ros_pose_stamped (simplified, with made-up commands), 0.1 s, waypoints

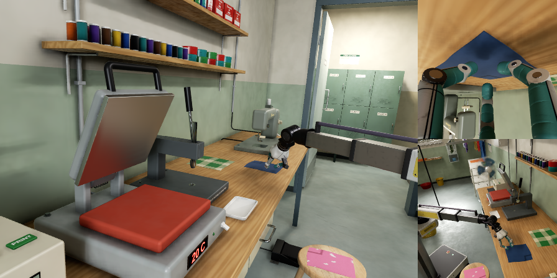R 201 -912 35, -7 -64 -76, 82 -47 32, 33, tips 0 -24 146, 21 12 146, -21 12 146. Camera 1003 279 435, -35 -92 -20, -94 34 5
pose: {position: {x: 0.2013, y: -0.9123, z: 0.0354}, orientation: {x: 0.837, y: 0.426, z: -0.188, w: 0.288}}
gripper: {position: 0.0331}
thumb: {thumb_x: 0.0000, thumb_y: -0.0244, thumb_z: 0.1465}
index: {index_x: 0.0213, index_y: 0.0125, index_z: 0.1463}
middle: {middle_x: -0.0213, middle_y: 0.0123, middle_z: 0.1465}

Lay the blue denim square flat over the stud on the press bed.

pose: {position: {x: 0.2010, y: -0.9112, z: 0.0330}, orientation: {x: 0.840, y: 0.427, z: -0.182, w: 0.280}}
gripper: {position: 0.0333}
thumb: {thumb_x: 0.0000, thumb_y: -0.0248, thumb_z: 0.1464}
index: {index_x: 0.0214, index_y: 0.0126, index_z: 0.1463}
middle: {middle_x: -0.0214, middle_y: 0.0127, middle_z: 0.1465}
